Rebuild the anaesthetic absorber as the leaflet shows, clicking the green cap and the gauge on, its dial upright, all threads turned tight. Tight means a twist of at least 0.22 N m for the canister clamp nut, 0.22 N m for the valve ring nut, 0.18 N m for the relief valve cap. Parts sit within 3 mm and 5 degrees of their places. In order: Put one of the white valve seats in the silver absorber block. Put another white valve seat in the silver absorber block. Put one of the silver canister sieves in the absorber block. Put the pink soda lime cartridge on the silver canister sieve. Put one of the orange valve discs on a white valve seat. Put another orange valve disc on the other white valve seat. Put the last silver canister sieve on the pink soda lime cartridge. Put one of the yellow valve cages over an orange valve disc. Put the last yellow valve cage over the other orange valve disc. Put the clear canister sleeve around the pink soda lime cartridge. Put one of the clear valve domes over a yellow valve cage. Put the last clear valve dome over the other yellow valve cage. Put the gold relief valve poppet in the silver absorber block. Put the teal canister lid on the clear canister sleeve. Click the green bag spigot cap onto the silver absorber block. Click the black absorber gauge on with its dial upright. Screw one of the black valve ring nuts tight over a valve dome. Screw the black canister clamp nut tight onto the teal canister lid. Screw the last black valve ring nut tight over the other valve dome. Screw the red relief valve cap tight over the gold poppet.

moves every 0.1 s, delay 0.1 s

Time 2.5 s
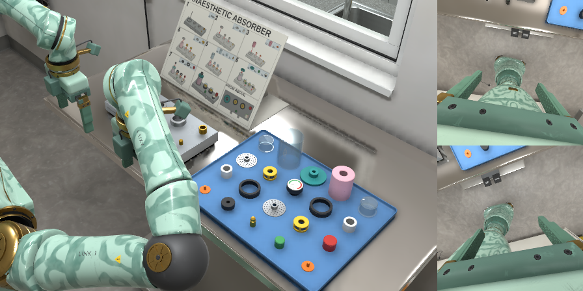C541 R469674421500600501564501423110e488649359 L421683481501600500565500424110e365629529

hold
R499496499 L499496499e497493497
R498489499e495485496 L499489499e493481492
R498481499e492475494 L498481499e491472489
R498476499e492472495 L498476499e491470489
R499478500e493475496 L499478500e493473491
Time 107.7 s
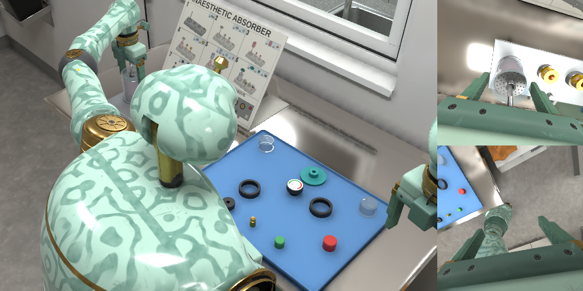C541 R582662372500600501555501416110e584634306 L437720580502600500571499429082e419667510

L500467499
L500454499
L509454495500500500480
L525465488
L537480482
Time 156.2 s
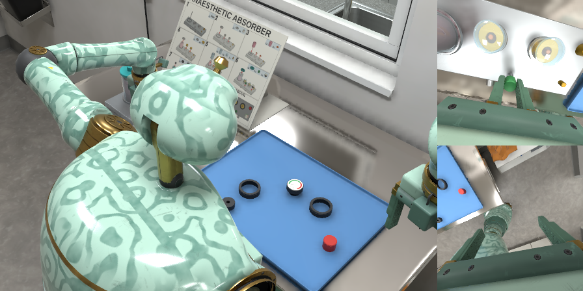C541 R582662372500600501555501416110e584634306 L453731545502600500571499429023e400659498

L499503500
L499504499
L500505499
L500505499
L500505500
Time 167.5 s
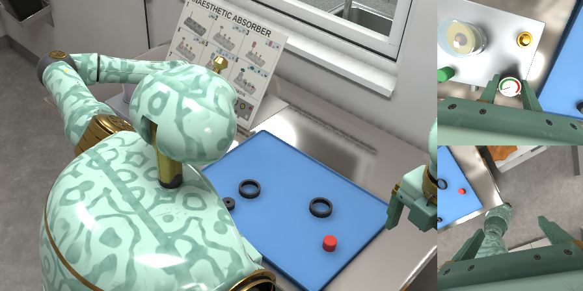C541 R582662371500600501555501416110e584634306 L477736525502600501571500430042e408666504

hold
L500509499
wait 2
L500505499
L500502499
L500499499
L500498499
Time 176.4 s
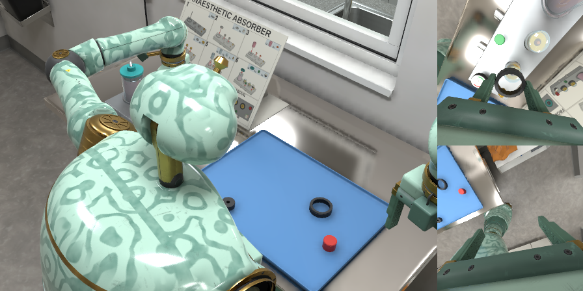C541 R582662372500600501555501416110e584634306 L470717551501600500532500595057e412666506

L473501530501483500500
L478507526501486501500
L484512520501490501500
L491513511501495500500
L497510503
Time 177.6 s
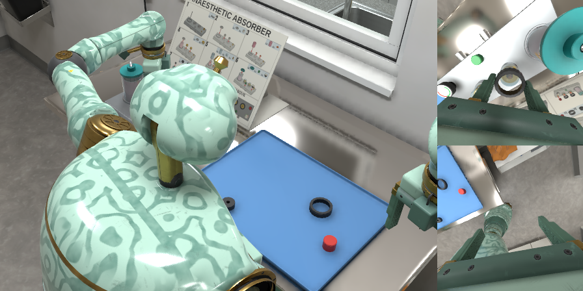C541 R582662372500600501555501416110e584634306 L458723565502600500506500600057e413667507

hold
hold
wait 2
L499502499
L499504499
L499504500
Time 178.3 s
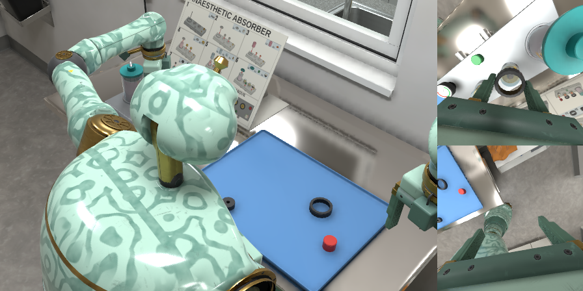C541 R582662372500600501555501416110e584634306 L458724565501600500506500600057e413667507

L500504500
L500505500
L500505500
L500505499
L500505499
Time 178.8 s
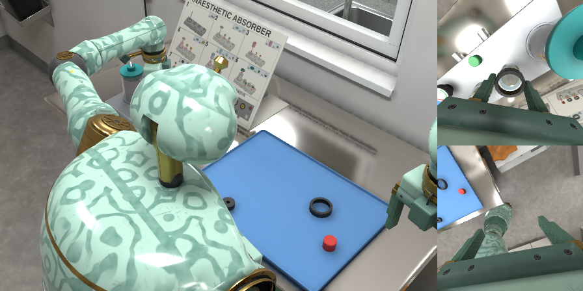C541 R582662372500600501555501416110e584634306 L458727565502600500506500600057e413668507

L499505500
L499505500
L500505500
L500505500
L500505499
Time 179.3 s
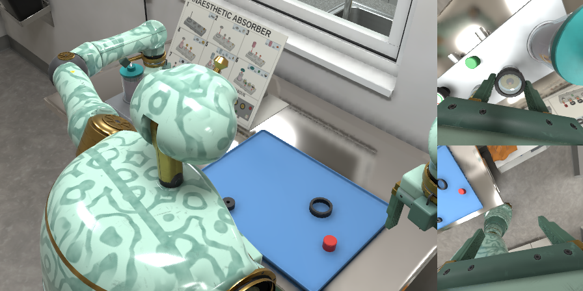C541 R582662372500600501555501416110e584634306 L458730565502600500506500600057e413668507

L500505499
L499505500
L499505500
L500505500
L500505500
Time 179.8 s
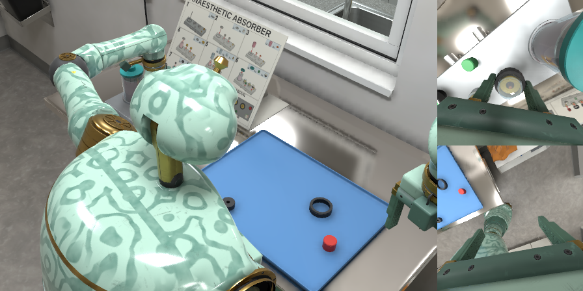C541 R582662372500600501555501416110e584634306 L458733565502600500506500600057e414669507

L500505499
L500504499
L500502499
hold
hold
L500502500500522500500
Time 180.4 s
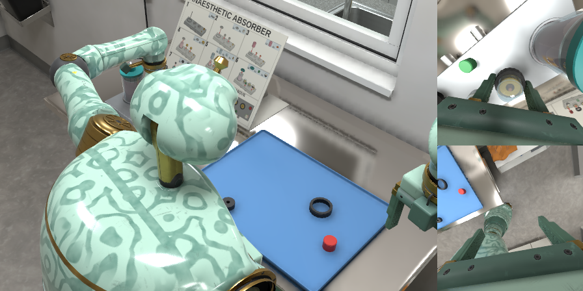C541 R582662372500600501555501416110e584634306 L458735565501600500506500600057e414669507

L500502500500544500500
L500502499500551500500
L500502499500552500500
L500501499500553500500
L500501499500553500500
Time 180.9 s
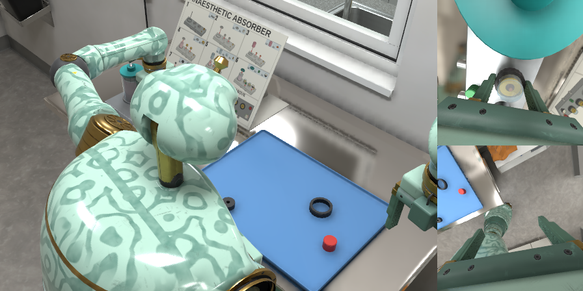C541 R582662372500600501555501416110e584634306 L458735565501600500582499557057e414670507

L500501499500553500500
L500501499500553500500
L500500499500553500500
L500500499500553500500
L500500499500552500500
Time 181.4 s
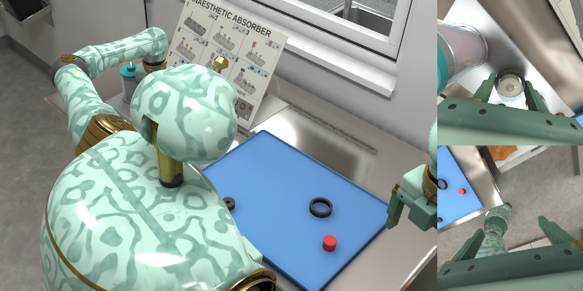C541 R582662372500600501555501416110e584634306 L458735565502600500592499461057e414670507

L499500499500552500500
L499500499500552500500
L499500499500552500500
L499500499500552500500
L499500499500552501500
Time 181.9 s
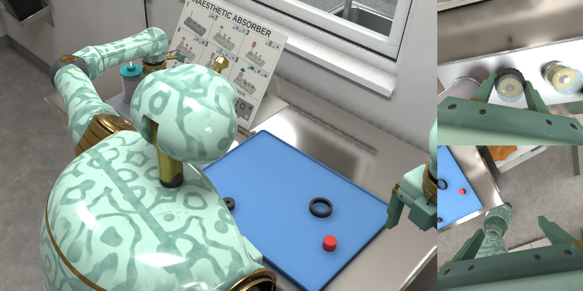C541 R582662372500600501555501416110e584634306 L458735565502600500517500402057e414670507

L499500500500552501500
L499500500500549500511
L499500500500530500500
hold
hold
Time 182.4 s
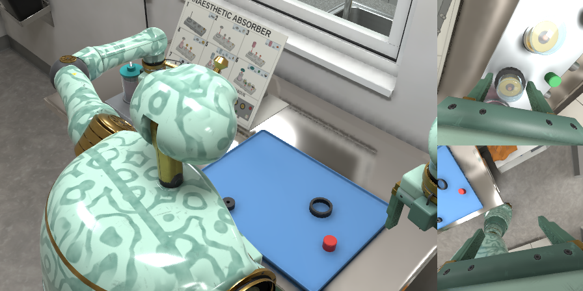C541 R582662372500600501555501416110e584634306 L458735565502600500453501412068e414670507

L500499499500496500500
L500499499500477500500
L500499500500457500500
L500500500500448500500
L500500500500446500500
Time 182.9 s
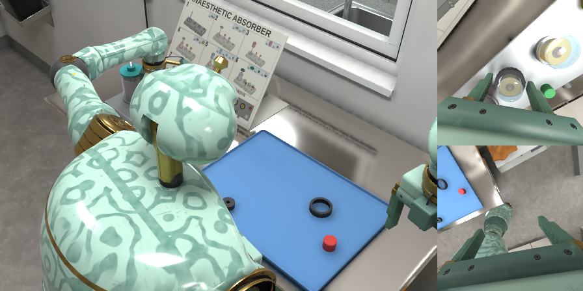C541 R582662372500600501555501416110e584634306 L458735565502600500505500400068e414670507

L500499500500446500500
L500499500500445500500
L500500499500446500500
L500500499500446500500
L499499500500446500500e500496501
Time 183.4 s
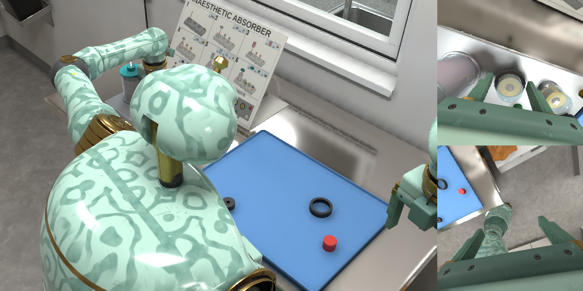C541 R582662372500600501555501416110e584634306 L458735565501600500589499454068e414670507

L499499500500446500500
L500499500500446500500
L500500499500446500500
L500500500500446499500
L499500500500446500500
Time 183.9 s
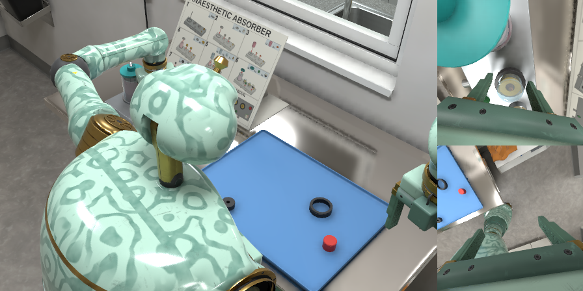C541 R582662372500600501555501416110e584634306 L458735565501600500585499553068e414669507

L499499500500446500500
L500499500500446500500
L500500499500446500500
L500500499501450500500
L500500500501469500500
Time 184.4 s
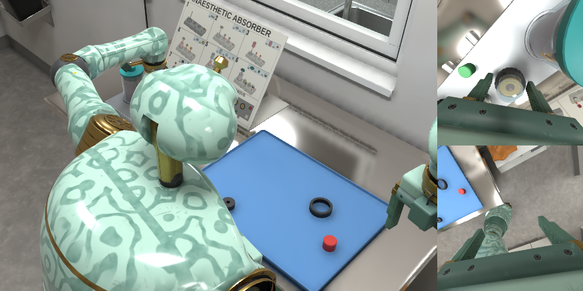C541 R582662372500600501555501416110e584634306 L458735565501600500500500600068e414669507

L500499500500489500500
hold
L500500500500500500477
hold
hold
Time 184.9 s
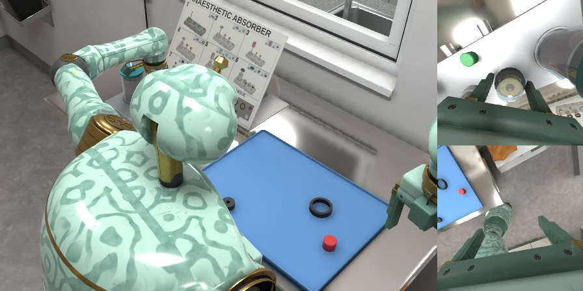C541 R582662372500600501555501416110e584634306 L458735565501600500490500600057e414670507

hold
L500499500500504500500
L500499500500524500500
L500499500500544500500
L500499500500552500500
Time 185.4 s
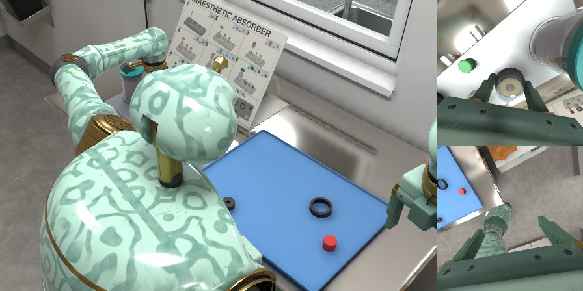C541 R582662372500600501555501416110e584634306 L458735565501600500525500597057e414670507

L500499500500554500500
L500499500500554500500
L500499499500554500500
L500499499500554500500
L500499500500554500500
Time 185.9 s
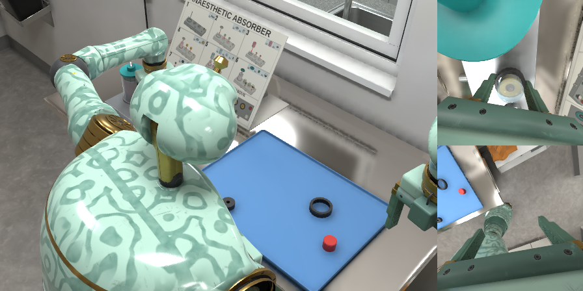C541 R582662372500600501555501416110e584634306 L458735565501600500596499528057e414670507

L500499500500554500500
L500499500500554500500
L500499500500554500500
L500499500500554500500
L500499500500554500500
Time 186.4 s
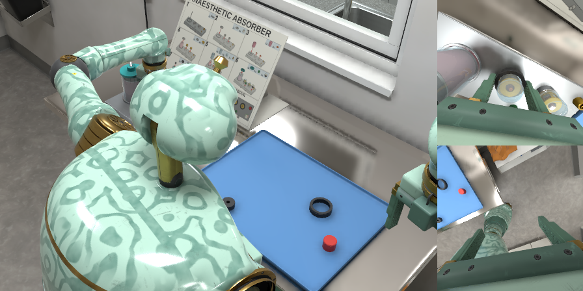C541 R582662372500600501555501416110e584634306 L458735565502600500573499432057e414670507

L500499500500554500500
L500499500500554500500
L500499500500554500500
L500499500500554500500e500498500
L500499500500550500511
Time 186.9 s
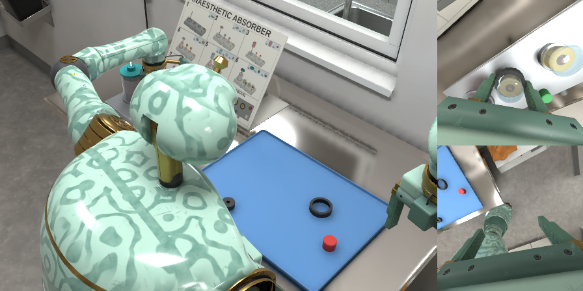C541 R582662372500600501555501416110e584634306 L458735565502600500479500402057e414670507

L500499500500531500500
L499499499500511500500
L499500499
hold
L500500500
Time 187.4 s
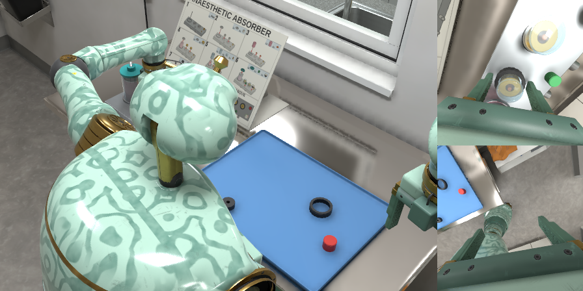C541 R582662372500600501555501416110e584634306 L458735565502600500452501412068e414670507

hold
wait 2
L500499499500477500500
L500499500500454500500
L500500500500446500500
L500500500500446500500
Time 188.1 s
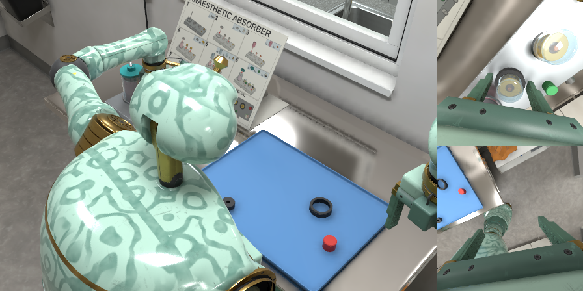C541 R582662372500600501555501416110e584634306 L458735565502600500495500400068e414670507

L499500499500446500500
L499499499500446500500
L500499500500446500500
L500500500500446500500
L500500500500446500500
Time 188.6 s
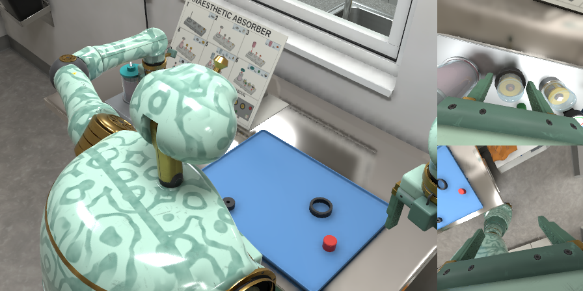C541 R582662372500600501555501416110e584634306 L458735565501600500583499445068e414670507

L500499500500446500500
L500499499500446500500
L500500499500446500500
L500500500500446500500
L500500500500446499500
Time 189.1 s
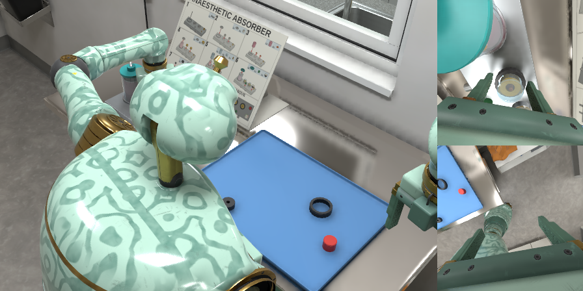C541 R582662372500600501555501416110e584634306 L458735565501600500590499544068e414670507

L499500500500446499500
L499499499500446500500
L500499499500446500500
L500500500500450500500
L500500500500469500500
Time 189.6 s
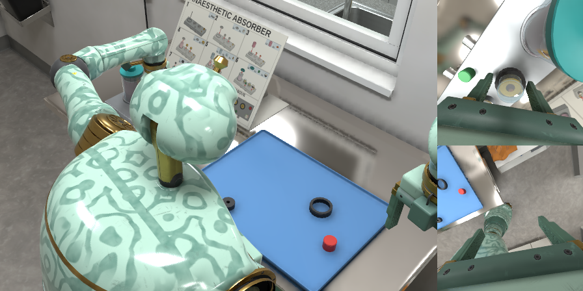C541 R582662372500600501555501416110e584634306 L458735565502600500509500600068e414670507

L500499500500489500500
hold
L500500499500501500477
L500500499
hold
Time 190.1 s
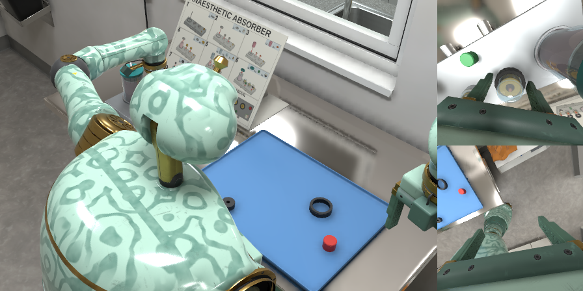C541 R582662372500600501555501416110e584634306 L458735565502600500491500600057e414670507

hold
L499499500500504500500
L499499500500523500500
L499500500500543500500
L499500500500552500500e500497501
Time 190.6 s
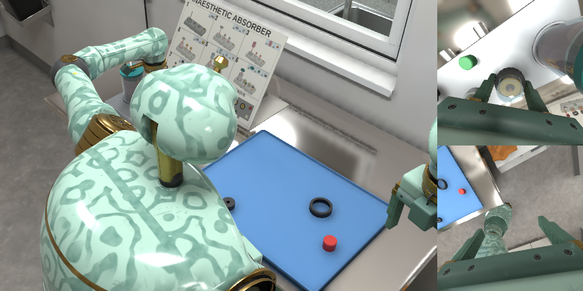C541 R582662372500600501555501416110e584634306 L458735565502600500515500599057e414670507

L500499500500554500500
L500499500500554500500
L499500500500554500500
L499499500500554500500
L499499500500554500500
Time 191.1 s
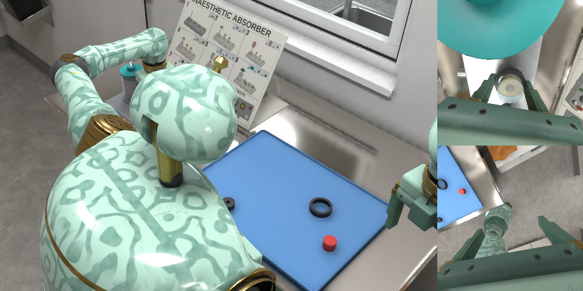C541 R582662372500600501555501416110e584634306 L458735565501600500593499538057e414670507

L500499500500554500500
L500499500500554500500
L500499500500554500500
L500499500500554500500
L500499500500554500500
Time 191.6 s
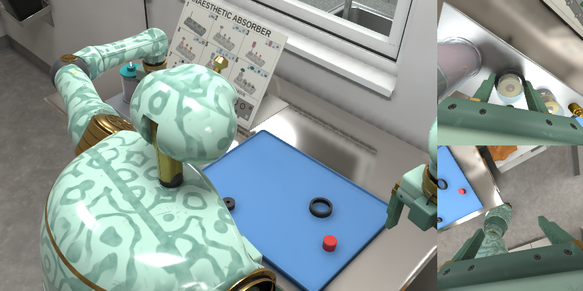C541 R582662372500600501555501416110e584634306 L458736565501600500580499440057e414670507

L500499500500554500500
L500499500500554500500
L500499500500554500500
L500499500500554500500
L500499500500550500511
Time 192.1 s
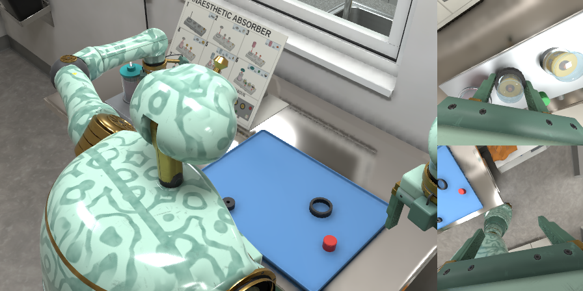C541 R582662372500600501555501416110e584634306 L458736565501600500489500401057e414670507

L500499500500532500500
hold
hold
L499500499500496500500
L499500499500477500500
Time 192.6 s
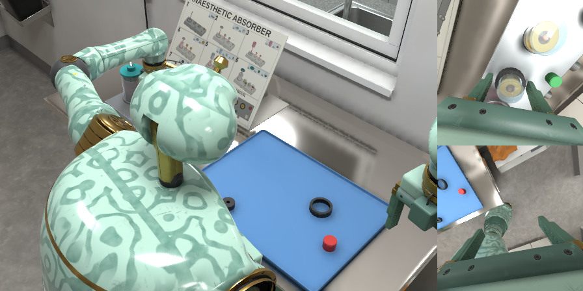C541 R582662372500600501555501416110e584634306 L458736565501600500453501412068e414670507

L500500500500456500500
L500499500500447500500
L500499500500446500500
L500500499500446500500
L500500499500446500500
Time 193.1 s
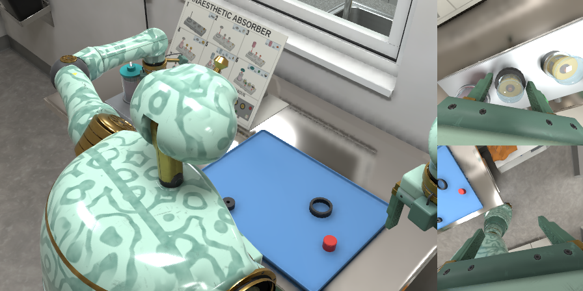C541 R582662372500600501555501416110e584634306 L458735565501600500536500407068e414670507

L499500500500446500500
L499499500500446500500
L500499499500446500500
L500500499500447500500
L500500500500447500500
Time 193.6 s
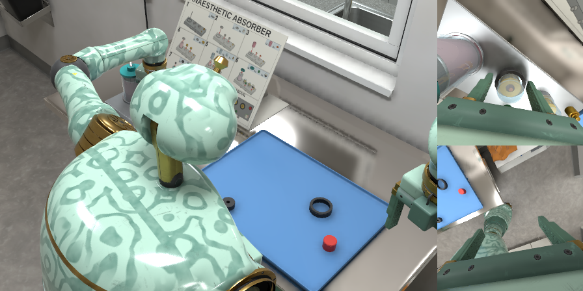C541 R582662372500600501555501416110e584634306 L458735565501600500599499484068e414670507

L500500500500446499500
L500500500500446499500e499495501
L499499500500446500500
L500498500500446500500
L499500499500446500500
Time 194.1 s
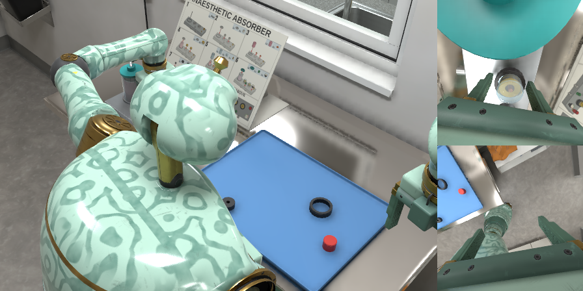C541 R582662372500600501555501416110e584634306 L458735565501600500565499576068e414669507

L500500500500446500500
L500500500500450500500
L500499499500469500500
L500499499500489500500
hold
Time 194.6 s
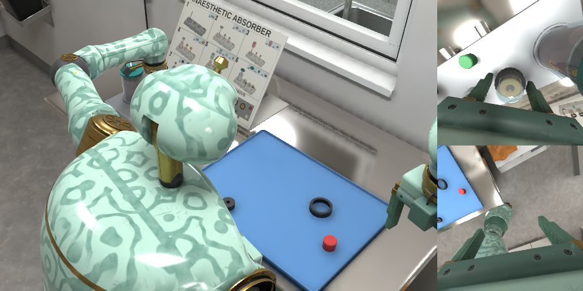C541 R582662372500600501555501416110e584634306 L458735565502600500491500600068e414669507

L500500500500500500477
hold
hold
hold
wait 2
L499499500500524500500
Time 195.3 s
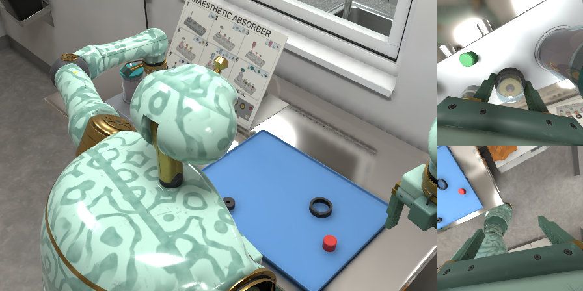C541 R582662372500600501555501416110e584634306 L458736565502600500490500600056e414669507

L499499500500547500500
L500499500500553500500
L500499500500553500500
L500499500500554500500
L500499500500554500500
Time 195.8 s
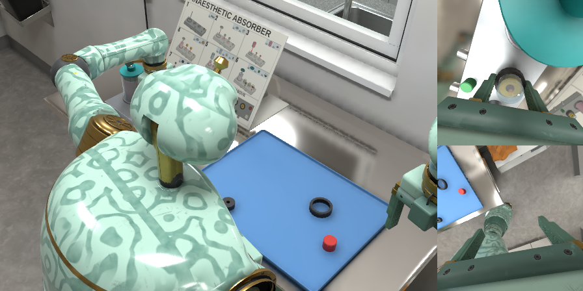C541 R582662372500600501555501416110e584634306 L458736565501600500569499572056e414670507

L500499500500554500500
L500499500500554500500
L500499500500554500500
L500499500500554500500
L500499500500554500500
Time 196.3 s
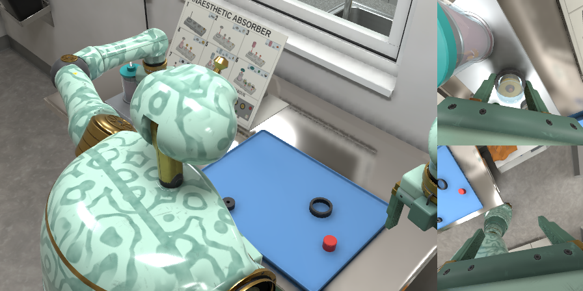C541 R582662372500600501555501416110e584634306 L458736565501600500597499477056e414670507

L500499500500554500500
L500499500500554500500
L500499500500555500500
L500499500500554500500
L500499500500554500500
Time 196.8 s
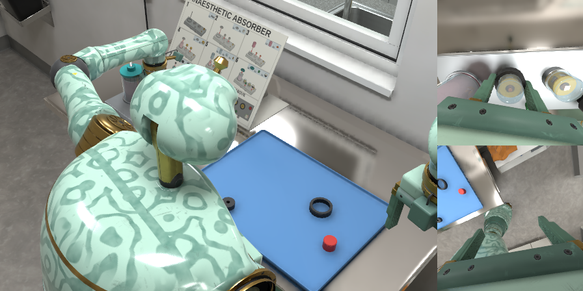C541 R582662372500600501555501416110e584634306 L458736565501600500530500405056e414670507

L500499500499554500500
L500499500499551500512
L500499500500531500500
L500499499500511500500
L499500499
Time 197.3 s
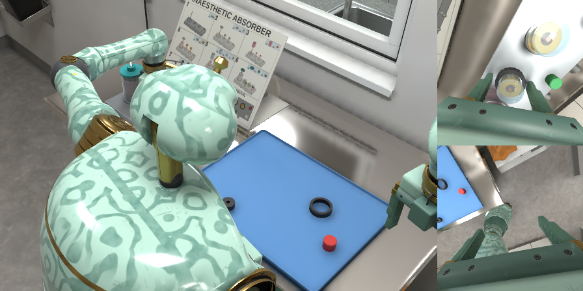C541 R582662372500600501555501416110e584634306 L458736565502600501453501412068e414670507

L499500499499496500500
L500500500499476500500
L500500500500456500500
L500500500500447500500
L499499499500446500500
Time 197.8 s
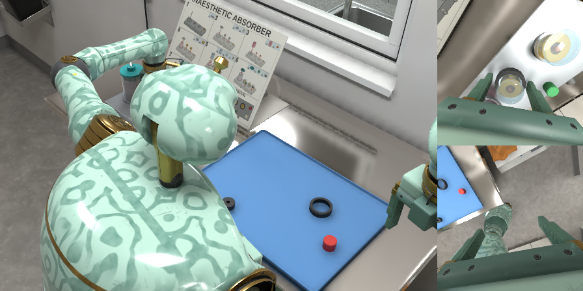C541 R582662372500600501555501416110e584634306 L458736565502600500496500400068e414671507

L500499499500446500500
L500500500500446500500
L500500500500446500500
L500499500500446500500e501495502
L499499499500447500500
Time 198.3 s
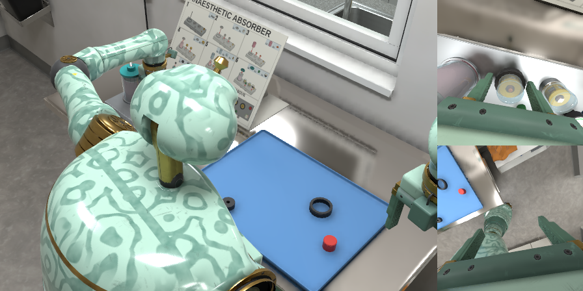C541 R582662372500600501555501416110e584634306 L458736565501600500584499445068e414670507

L499499500500446500500
L500500499500446500500
L500500500500446499500
L500500500500446499500
L500499499500446500500
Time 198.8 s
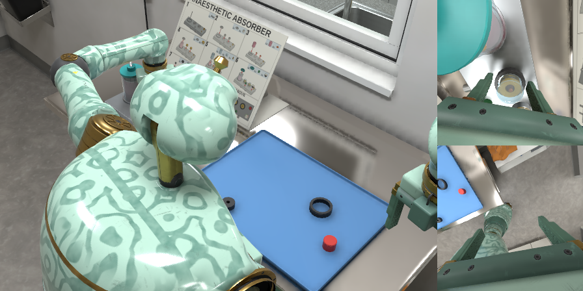C541 R582662372500600501555501416110e584634306 L458736565502600500590499544068e414669507

L500499499500446500500
L499500500500446500500
L499500500500446500500
L500500500500450500500
L500499500500469500500
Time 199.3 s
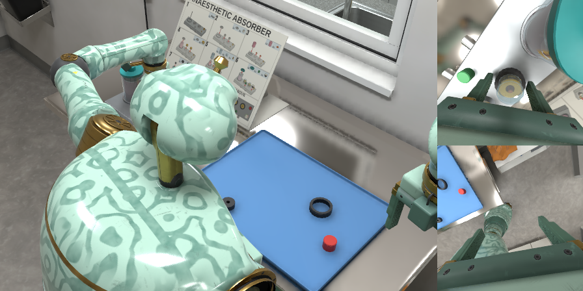C541 R582662372500600501555501416110e584634306 L458736565501600500509500600068e414669507

hold
hold
L500500499500500500477
hold
hold
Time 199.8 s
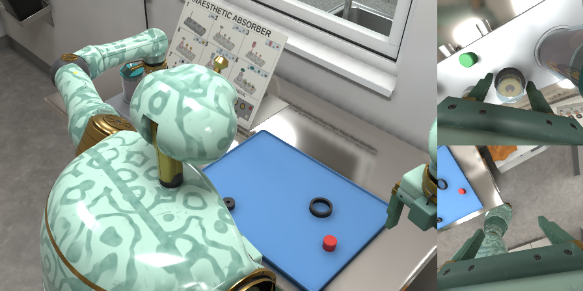C541 R582662372500600501555501416110e584634306 L458736565501600500490500600056e414669507

hold
L500500500500504500500
L500500500500522500500
L500500500500541500500
L500500500500549500500
